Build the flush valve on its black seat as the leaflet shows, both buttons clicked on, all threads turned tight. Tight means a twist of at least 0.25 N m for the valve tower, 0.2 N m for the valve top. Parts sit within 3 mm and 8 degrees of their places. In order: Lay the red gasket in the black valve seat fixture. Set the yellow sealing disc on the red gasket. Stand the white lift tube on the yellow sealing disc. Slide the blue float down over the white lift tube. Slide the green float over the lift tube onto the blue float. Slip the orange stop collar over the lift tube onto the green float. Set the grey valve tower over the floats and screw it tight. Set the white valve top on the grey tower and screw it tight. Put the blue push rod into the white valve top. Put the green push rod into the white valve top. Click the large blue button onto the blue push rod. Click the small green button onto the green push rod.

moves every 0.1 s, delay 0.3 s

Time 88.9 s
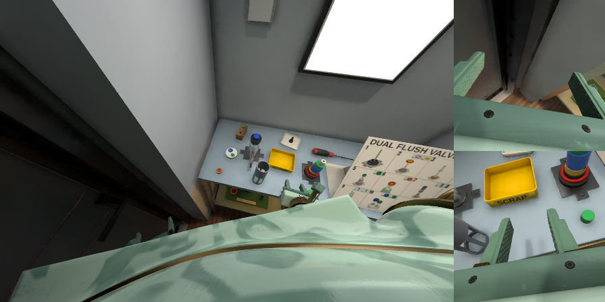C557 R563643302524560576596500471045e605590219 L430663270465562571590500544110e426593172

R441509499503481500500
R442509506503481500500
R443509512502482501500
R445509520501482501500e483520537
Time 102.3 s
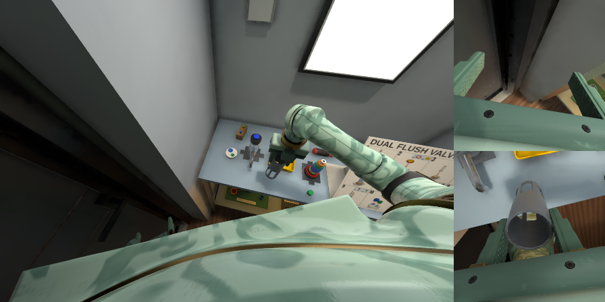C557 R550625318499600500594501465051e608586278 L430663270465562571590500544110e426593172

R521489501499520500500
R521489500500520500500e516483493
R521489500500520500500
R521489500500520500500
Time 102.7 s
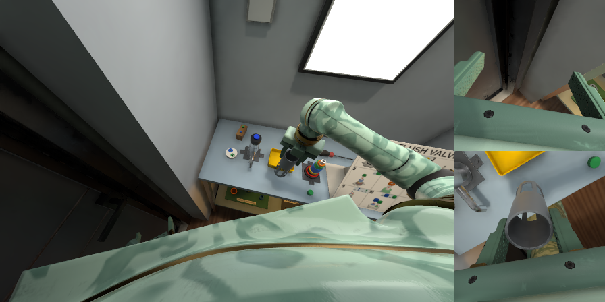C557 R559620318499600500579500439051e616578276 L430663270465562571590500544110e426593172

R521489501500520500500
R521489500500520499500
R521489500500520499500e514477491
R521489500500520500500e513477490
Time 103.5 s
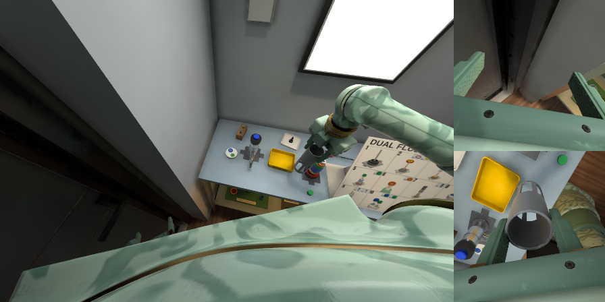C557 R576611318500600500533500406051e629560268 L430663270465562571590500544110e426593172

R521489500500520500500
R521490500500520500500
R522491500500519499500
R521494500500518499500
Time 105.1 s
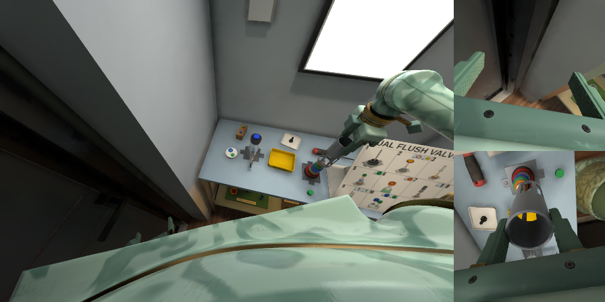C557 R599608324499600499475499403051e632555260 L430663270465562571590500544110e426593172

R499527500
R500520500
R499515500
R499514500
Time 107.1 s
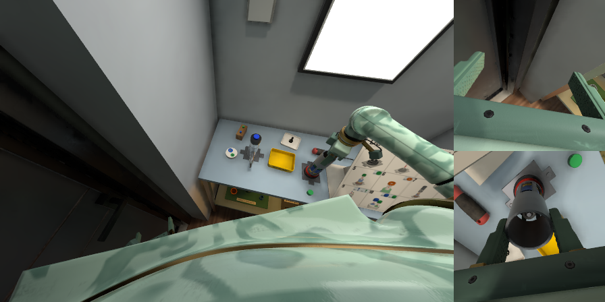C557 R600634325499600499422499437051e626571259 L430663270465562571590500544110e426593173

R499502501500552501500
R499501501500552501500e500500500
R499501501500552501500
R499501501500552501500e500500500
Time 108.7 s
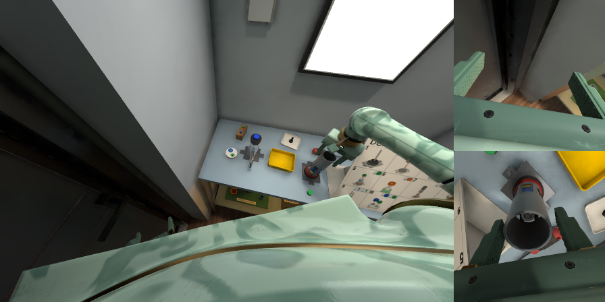C557 R600635325499600499420500560064e627569259 L430663270465562571590500544110e426593172

R500500500500448500500e498505499
R500500500500448500500
R500500500500448500500
R500500499501448500500e498504499
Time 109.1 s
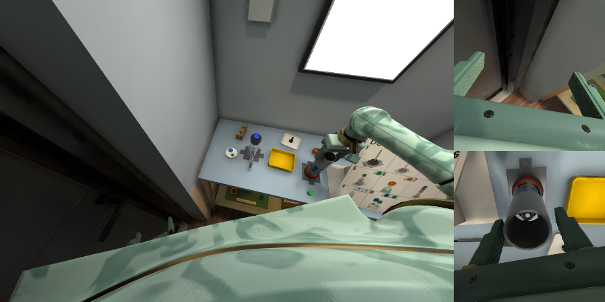C557 R600635325499600499401499490064e626570259 L430663270465562571590500544110e426593172

R500500499501451500500
R500500499500469500500
R500499501500488499500
hold
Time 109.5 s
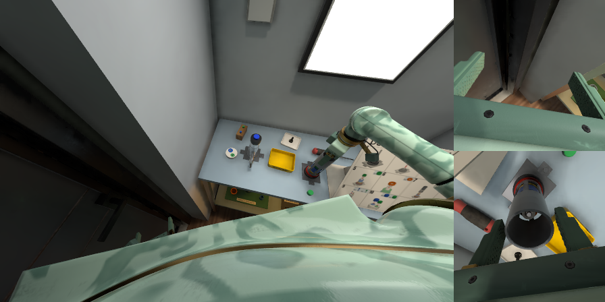C557 R600635325498600499433498426064e626572258 L430663270465562571590500544110e426593172

R500500500500500500478
hold
hold
hold
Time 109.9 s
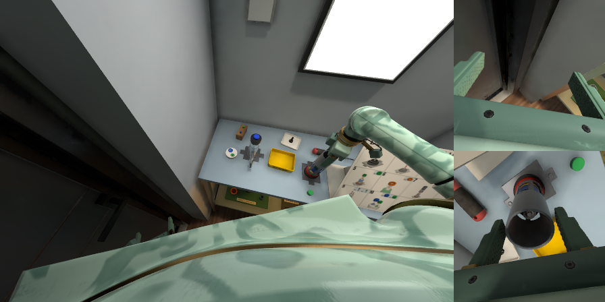C557 R600635325499600499441499419061e626571259 L430663270465562571590500544110e426593172

R501500500500503500500
R501500500500520500500e500501499
R501500500500539500500
R501500500500549500500e501498500
R500500500500551500500
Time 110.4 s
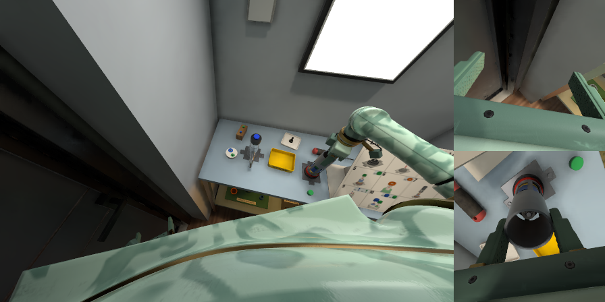C557 R600635325499600499433498425051e626572259 L430663270465562571590500544110e427593172

R500500500499552500500e500498501
R500500499499551500500
R500500499499551500500
R499500499499551500500e501498501
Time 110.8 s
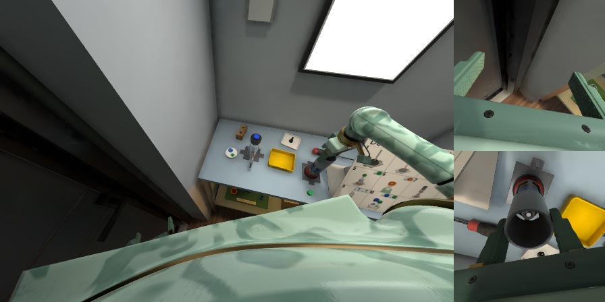C557 R600635326499600500401499487051e626571259 L430663270465562571590500544110e426593172

R499500499499551501500
R499500499499551501500
R498500499499551501500e501498501
R498500500500548501500
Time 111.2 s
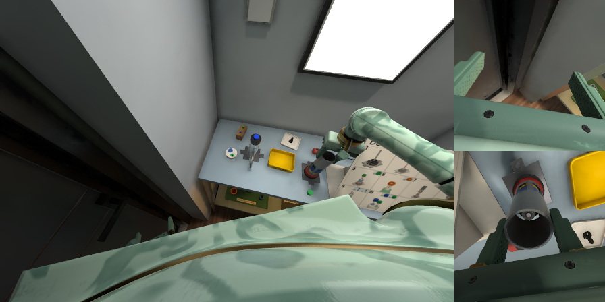C557 R600636325499600500418500557051e627570259 L429663270465562571590500544110e426593172

R498500500500534501500
R498500500500517501513
R497500500500506501500
hold
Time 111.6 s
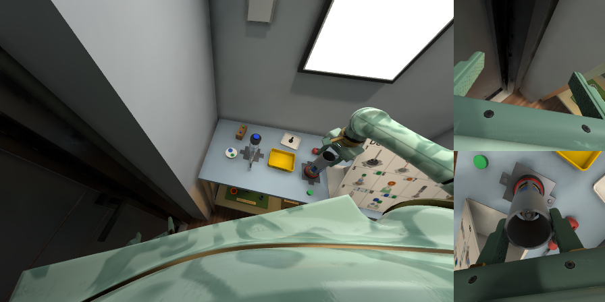C557 R601636325499600500468500595051e627568259 L430663270465562571590500544110e426593172

R499499501500500500500
hold
hold
hold
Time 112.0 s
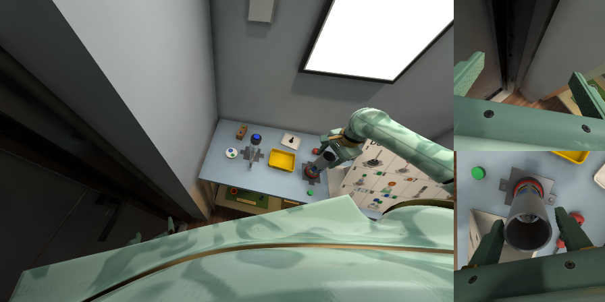C557 R600636325499600500473500596064e628568259 L430663270465562571590500544110e426593172

R500500499500479500500e499503499
R500500499500459500500
R500500500500449500500e498505499
R500499500500448500500
R499500500500448500500
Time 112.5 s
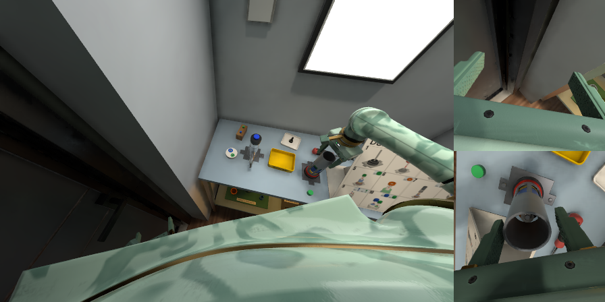C557 R600636325499600500455500589064e627569259 L430663270465562571590500544110e426593172

R500500500501448500500e498504499
R500500500501448500500
R500499500500448500500e498504499
R500499500500448500500
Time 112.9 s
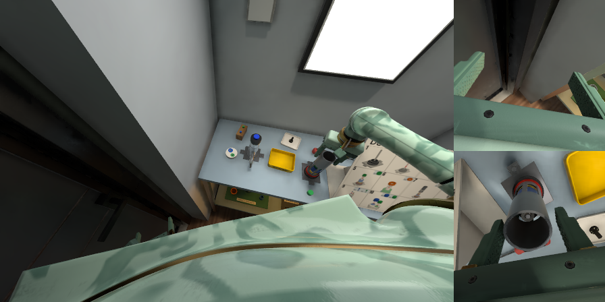C557 R600635325499600499407499536064e627570259 L430663270465562571590500544110e426593172

R500500500501448500500
R500500499501448500500e498504498
R499500499500451500500
R499500500500468499500
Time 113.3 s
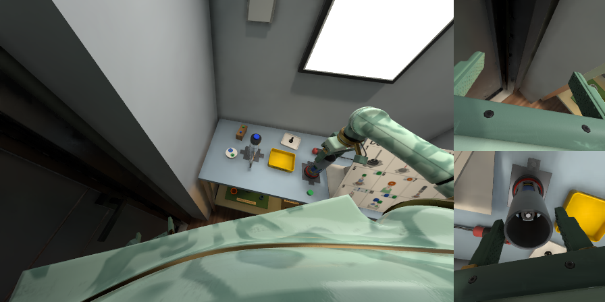C557 R600636325498600499407498463064e626571259 L430663270465562571590500544110e426593172

hold
hold
R500499500500500500478
hold
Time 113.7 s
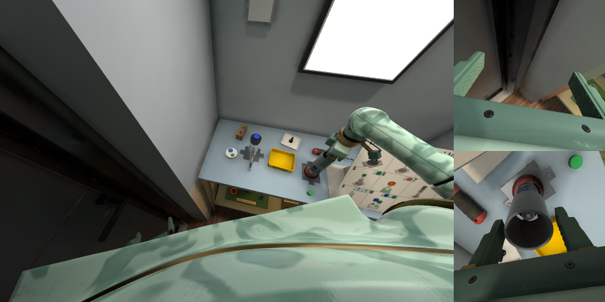C557 R600636325499600499441499419064e626572259 L430663270465562571590500544110e426593172

hold
hold
R501500500500504500500
R501500500500521500500
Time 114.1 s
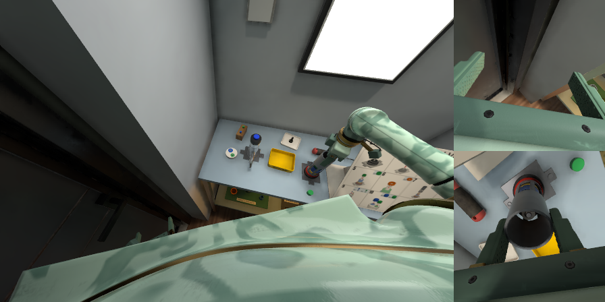C557 R600636325499600499442499419051e626572259 L430663270465562571590500544110e426593172

R500500500500539500500e500501499
R500500500500549500500
R500500500500550500500
R500500500500551501500e501498500
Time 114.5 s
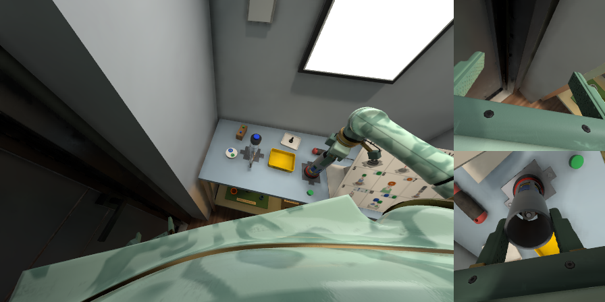C557 R600636325499600499427499431051e626572259 L430663270465562571590500544110e427593172

R500500499500551501500
R499500499500551501500e501498500
R499500499500551501500
R499500499500551501500e500499500
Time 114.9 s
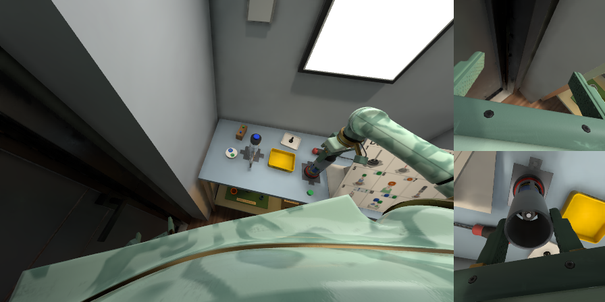C557 R600636325499600499400499497051e626570259 L430663270465562571590500544110e426593172

R498500499500549501500
R498500500500543501500
R498500500500536501500e500500500
R498500500500532501500
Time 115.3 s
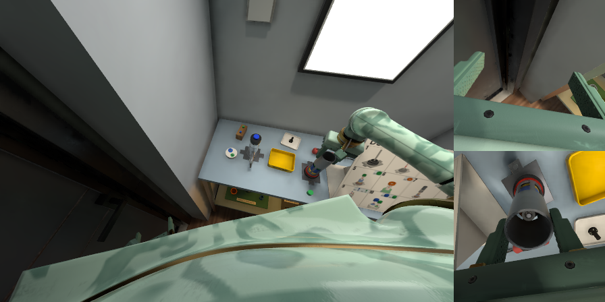C557 R600636325500600500417500556051e627570259 L430663270465562571590500544110e426593172

R498500501500529501500
R498500501500520501500
hold
hold
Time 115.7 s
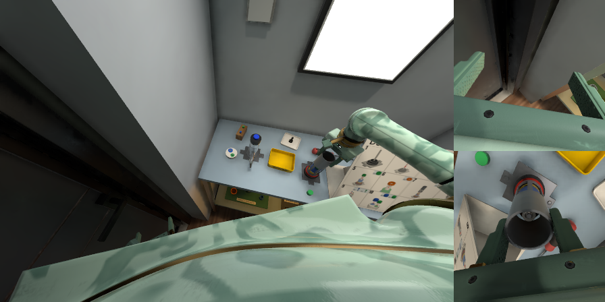C557 R601636325500600499461501592052e627569260 L430663270465562571590500544110e426593172

hold
R499500501501502500514
hold
hold
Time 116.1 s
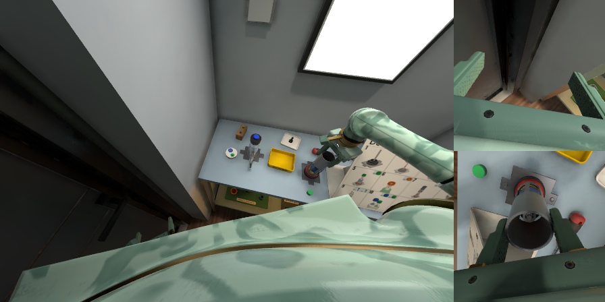C557 R600636325499600499471501596051e627569260 L430663270465562571590500544110e426593173

hold
hold
hold
hold
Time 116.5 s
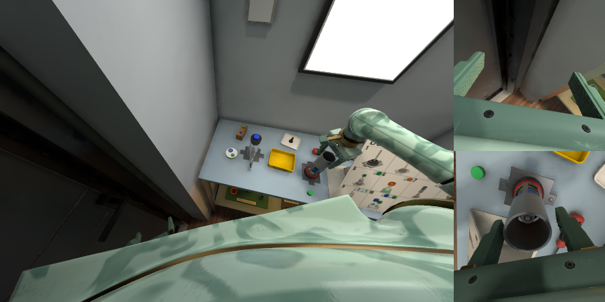C557 R600636325499600500473500596065e627569259 L430663270465562571590500544110e426593172

R500487500
R499475501500499500512e507484503
R492472506e505485510
R484479512e499495517
R472486522499499500500e487513527
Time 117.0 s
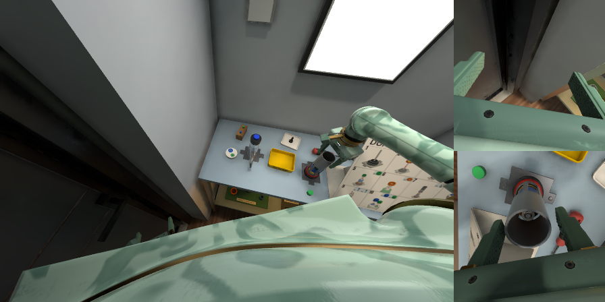C557 R600631325499600500473500596077e629565260 L430663270465562571590500544110e426593172

R462493530e476527536
R455498535500498501500e467532541
R453502536501498500500e463530541
R452502536501498500500e459525541
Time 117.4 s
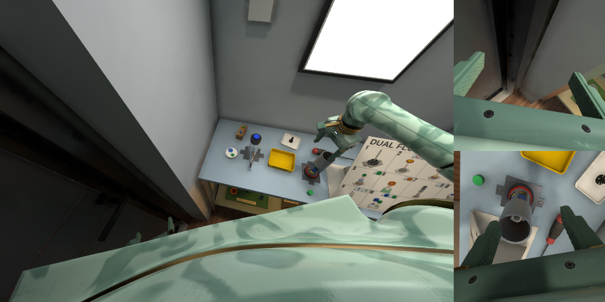C557 R590625334499600499471501596077e624569271 L430663270465562571590500544110e426593172

R451503535501498500500e457520539
R450502533501498500500e455515536
R449501531501498500500e454511534
R448500528501498501500e453507531
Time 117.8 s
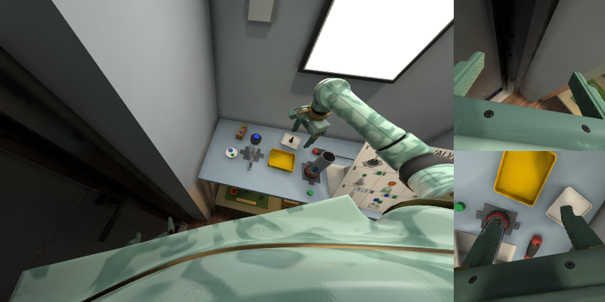C557 R573626347499600499469501595077e612578284 L430663270465562571590500544110e426593172

R447499526501498501500e452503529
R446497523501498500500e452499526
R445495520500498500500e451496524
R444493516500498501500
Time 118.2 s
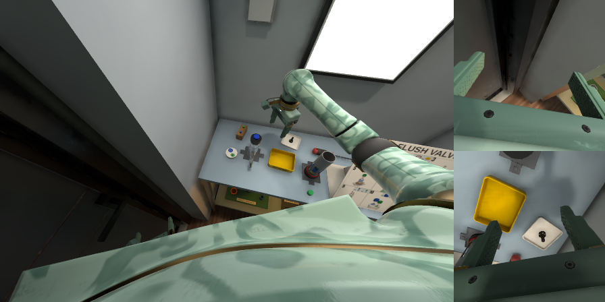C557 R549626361500600499465501594077e588582302 L430663270465562571590500544110e426593172

R443493513501498501500
R442497508
R444504502501499500500e451496505
R453517493500498501500e461505496
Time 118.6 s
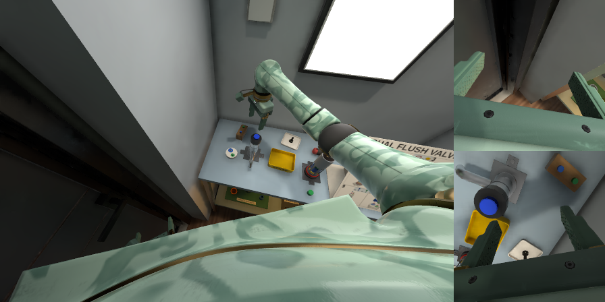C557 R529624368500600499463501593077e573580309 L430663270465562571590500544110e427593172

R465531484500498501500
R482543476500498501500
R495549472
R502552472500498501500
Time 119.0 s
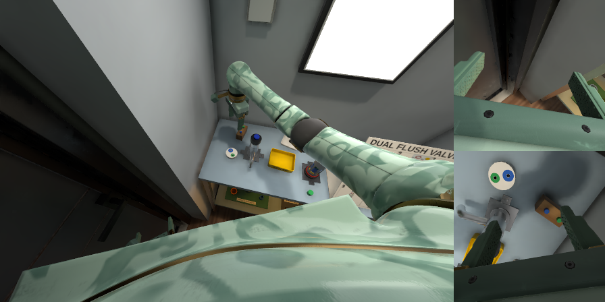C557 R507630367500600499460501592077e553580311 L430663270465562571590500544110e427593172

R503551474500498500500
R502545480
R501536487501499500500
R501521494
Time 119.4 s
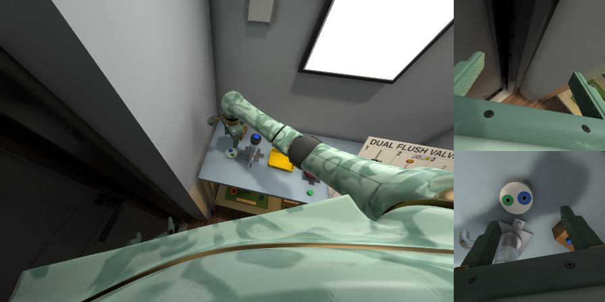C557 R505650356500600499457501591077e554590303 L430663270465562571590500544110e426593172

hold
R500500500
hold
R499501500
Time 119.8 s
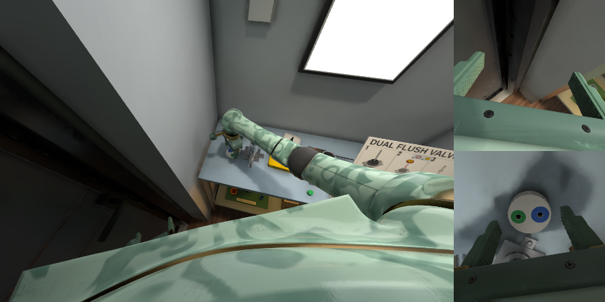C557 R506660352500600500457500590077e554593300 L430663270465562571590500544110e426593172

R500507500499500500500
R500514500
R501517500
R501514500
R500508500
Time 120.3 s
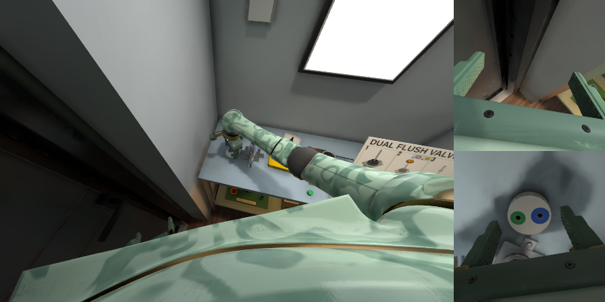C557 R506662352500600500457500590077e554593300 L430663270465562571590500544110e426593172

hold
hold
R500499500500500501472
hold
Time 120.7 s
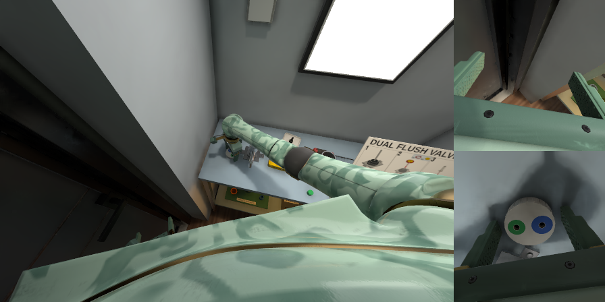C557 R506667352500600499457501590077e551593300 L430663270465562571590500544110e426593172

hold
hold
hold
hold
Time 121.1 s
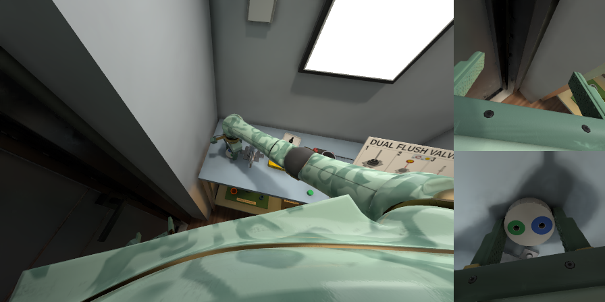C557 R506667352499600499457500590058e551593300 L430663270465562571590500544110e426593172

R500484498500497500500
R499468495500494500500
R497456487500490499500e518501501
R497453479499488499500
R506456475499487499500
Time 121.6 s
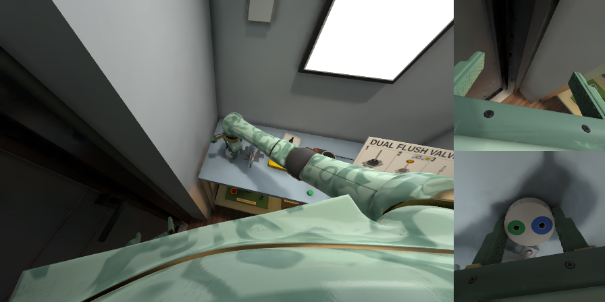C557 R505661352499600500453500588058e554593299 L430663270465562571590500544110e427593172

R519463474499487499500
R535471476499486499500
R547478479499485500500
R555484482499485500500
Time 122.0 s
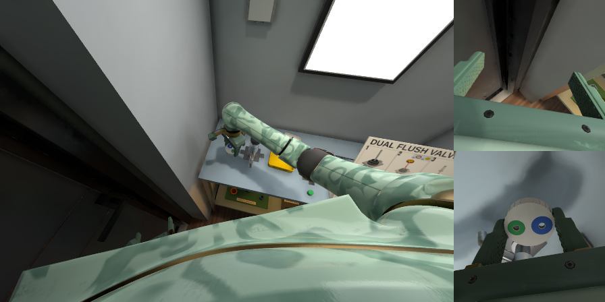C557 R508643343500600500438500579058e565594298 L430663270465562571590500544110e427593172

R557488484499485499500
R558490485499485499500
R558491487499485499500e550486478
R559491489500485499500e547484475
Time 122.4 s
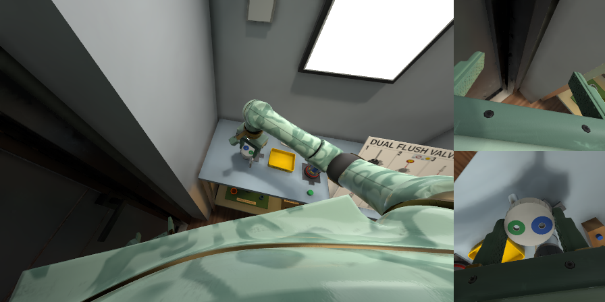C557 R528636335499600500423500564058e586592293 L430663270465562571590500544110e426593172

R559490490500485499500e546480474
R559489493500485499500e544475475
R558487496499486499500e539472476
R557484500499486499500e535469479
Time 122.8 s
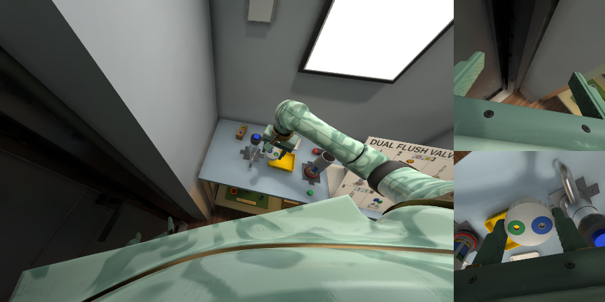C557 R549633330500600500413500549058e601588285 L430663270465562571590500544110e426593172

R556482504500485500500e530468482
R552483508500486500500e524471485
R547485510500488499500e517475489
R534494508500491499500
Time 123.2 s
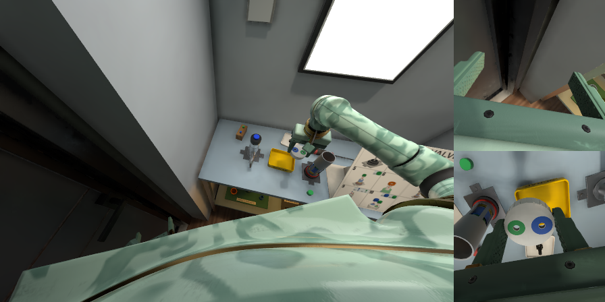C557 R576626329500600500404500527058e621573273 L430663270465562571590500544110e426593172

R521503504500494499500
R510505501500497500500
hold
hold
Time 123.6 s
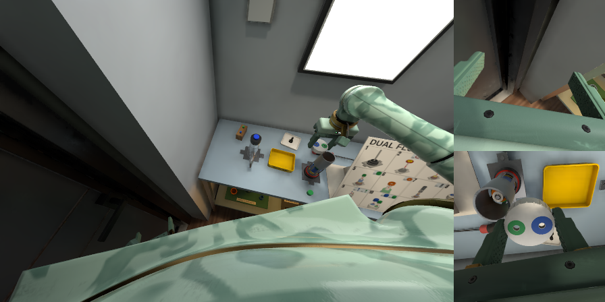C557 R591623332500600499401500514058e626567269 L430663270465562571590500544110e426593172

R500500500500500499500
hold
hold
R508500493
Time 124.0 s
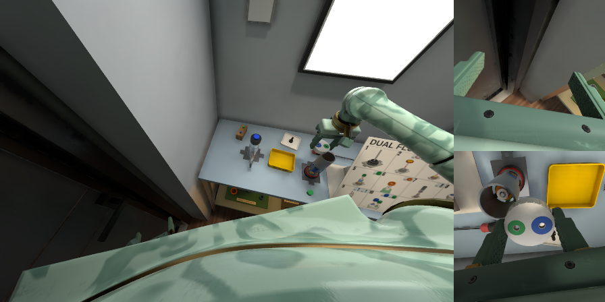C557 R592624332500600500401500513058e626567269 L430663270465562571590500544110e426593172

R517501486
R520502483499500501500e511486481
R518504484
R512507489
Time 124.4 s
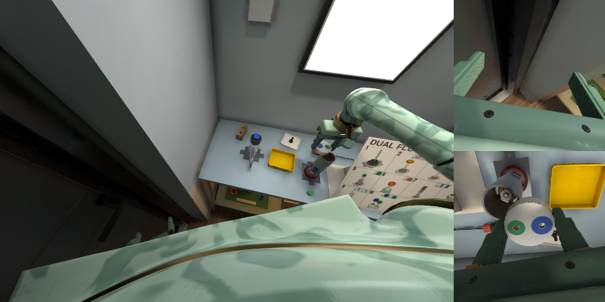C557 R595624329501600500401501513058e628563266 L430663270465562571590500544110e427593172

R505509495
R501510499499500500500
R500509500
R500505500
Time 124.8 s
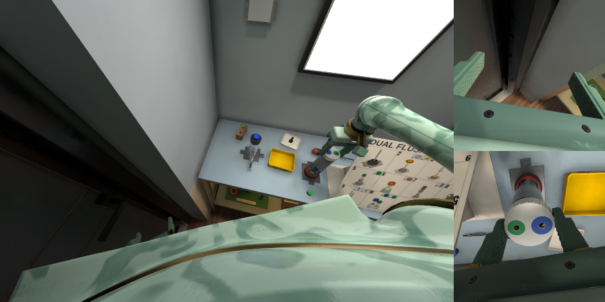C557 R600627325500600499401500513058e630562260 L430663270465562571590500544110e426593172

hold
hold
R500501500
R501499499
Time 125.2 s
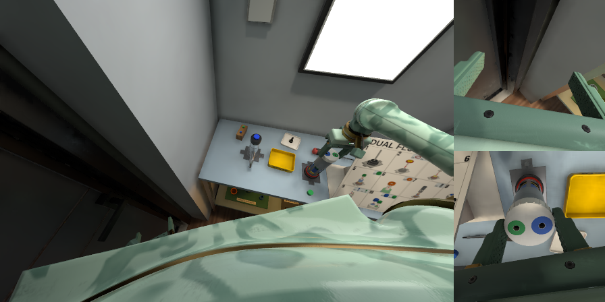C557 R600628325500600498401501513058e630563261 L430663270465562571590500544110e427593172

R501498499
hold
R500502500
R500505500
R500504500
